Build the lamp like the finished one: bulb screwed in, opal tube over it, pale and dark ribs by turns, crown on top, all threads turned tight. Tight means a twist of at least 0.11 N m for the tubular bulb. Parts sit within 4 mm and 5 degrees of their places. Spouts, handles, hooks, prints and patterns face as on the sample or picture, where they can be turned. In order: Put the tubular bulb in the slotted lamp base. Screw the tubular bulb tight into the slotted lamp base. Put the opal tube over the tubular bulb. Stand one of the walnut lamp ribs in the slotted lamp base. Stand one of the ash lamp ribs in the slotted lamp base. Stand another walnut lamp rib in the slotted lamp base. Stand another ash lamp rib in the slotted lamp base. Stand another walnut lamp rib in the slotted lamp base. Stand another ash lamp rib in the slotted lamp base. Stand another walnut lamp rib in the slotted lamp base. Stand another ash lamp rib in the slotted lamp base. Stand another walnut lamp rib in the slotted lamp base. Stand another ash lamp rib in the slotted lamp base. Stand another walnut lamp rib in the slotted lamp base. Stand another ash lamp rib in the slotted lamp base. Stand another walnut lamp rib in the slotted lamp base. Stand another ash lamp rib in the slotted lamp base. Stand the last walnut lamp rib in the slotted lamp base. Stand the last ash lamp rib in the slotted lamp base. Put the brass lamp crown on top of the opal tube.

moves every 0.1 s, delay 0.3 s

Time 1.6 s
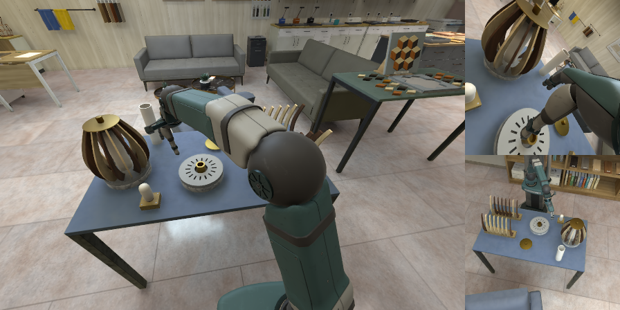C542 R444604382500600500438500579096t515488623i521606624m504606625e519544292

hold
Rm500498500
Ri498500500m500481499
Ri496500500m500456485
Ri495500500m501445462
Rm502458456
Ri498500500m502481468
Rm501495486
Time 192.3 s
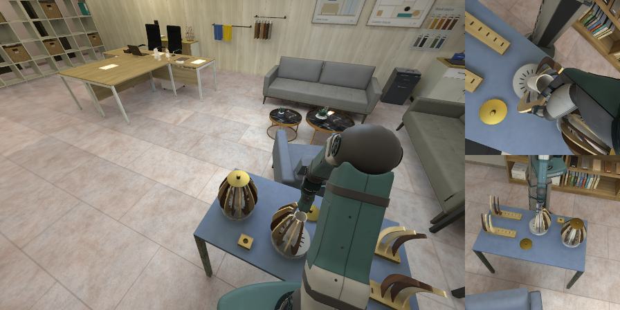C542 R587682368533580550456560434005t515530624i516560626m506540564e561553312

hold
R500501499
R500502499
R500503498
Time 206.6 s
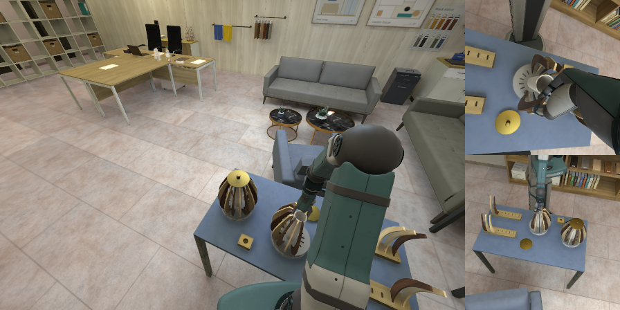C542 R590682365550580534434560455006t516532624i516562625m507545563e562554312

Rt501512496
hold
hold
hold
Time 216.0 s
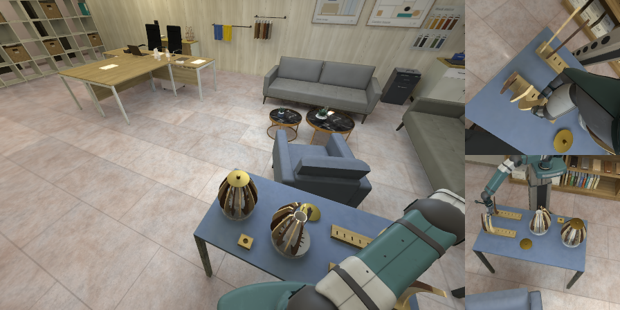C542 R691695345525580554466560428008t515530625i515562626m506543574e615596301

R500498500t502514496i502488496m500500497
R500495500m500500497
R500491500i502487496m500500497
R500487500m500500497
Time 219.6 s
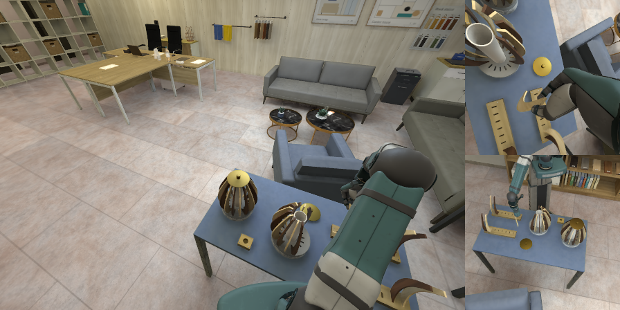C542 R632677361516580442479560577007t516531624i516560626m506545563e587568313

R461503500500451500500
R456505498500452500500
R452506495500456500500
R452507494500462500500
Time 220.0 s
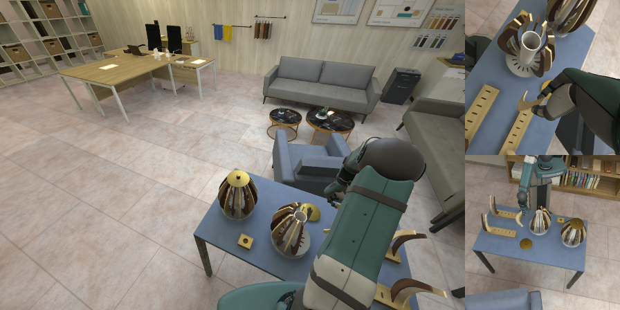C542 R619678363550580466434560544007t516531624i516560626m506545563e578563314

R458507494500470500500
R467507495499477500500
R479505497499486501500
R488503498500494500500
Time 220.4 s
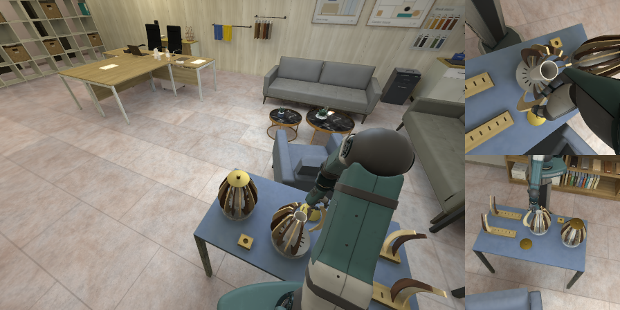C542 R600680362560580502420560499007t516531624i516560626m506545563e568556312

R495501499500498500500
hold
hold
hold
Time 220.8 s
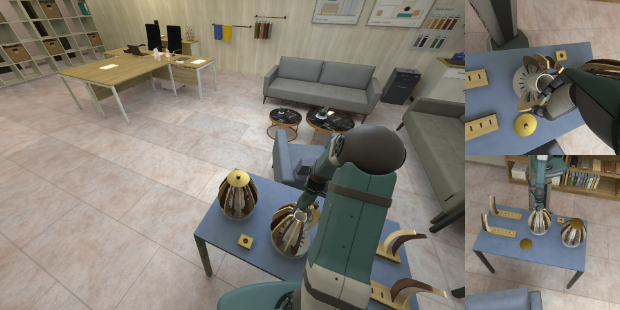C542 R591682362559580512422560485007t516531624i516560626m506545563e563554312

Rt503513497m499497500
hold
Rt502513496
Rm500498501
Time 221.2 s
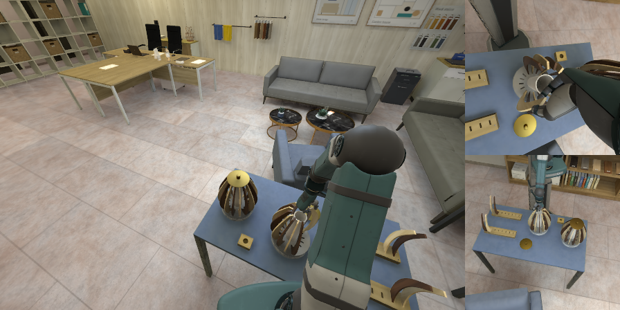C542 R591682362559580512422560484007t516531624i516560626m506545563e562554312

hold
hold
hold
hold
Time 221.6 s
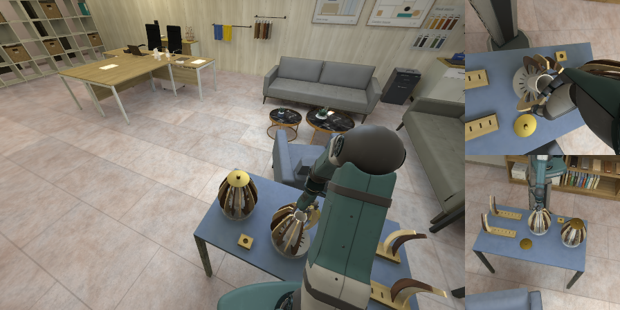C542 R592682362559580512422560484005t517531624i516560626m506541563e563554312

hold
hold
hold
hold
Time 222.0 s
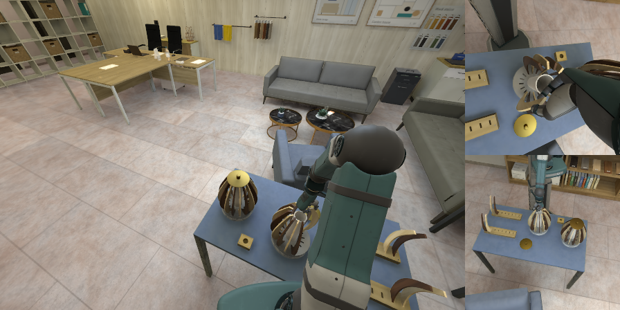C542 R592682362559580512422560484004t517531624i516560626m506541564e563554312

R499500500
R499502499500499500500
R499503498
R499503498500499500500
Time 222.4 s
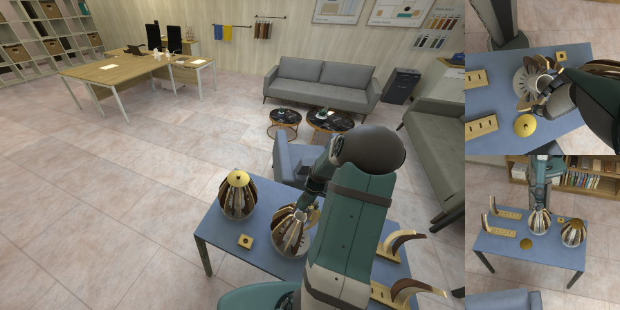C542 R592682362559580512422560484004t517531624i516560626m506541564e563554312

R499503498500499500500
R499503498500499500500
R499503498500499500500
R499502499500499500500
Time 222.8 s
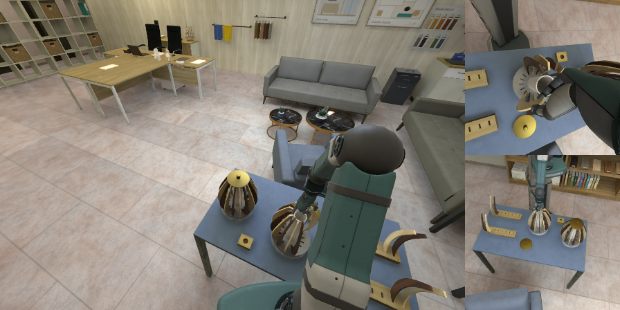C542 R591683361559580513422560483004t517531624i516560626m506541564e563554312

R499502499500499500500
R499502499
R499502499
R499502500
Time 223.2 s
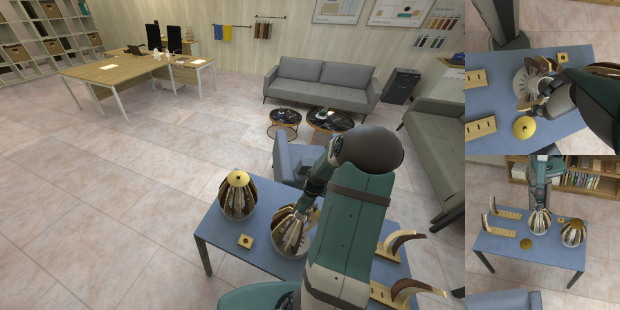C542 R591684360559580514422560482004t517531624i516560626m506541564e563554313

R499502500
R500502500
R502503500
R504503501
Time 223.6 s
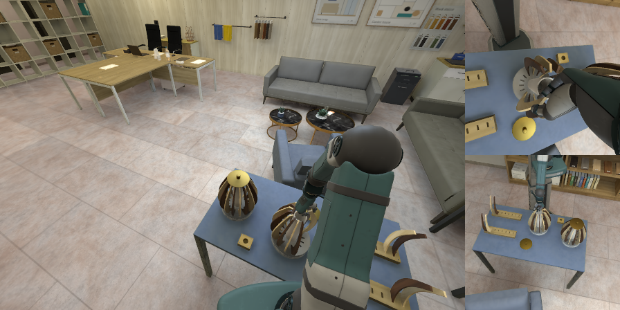C542 R590686360559580514422560482004t517531624i516560626m506541564e563555313

R505502501
R505502502
R504503502500501500500
R504503502500502500500
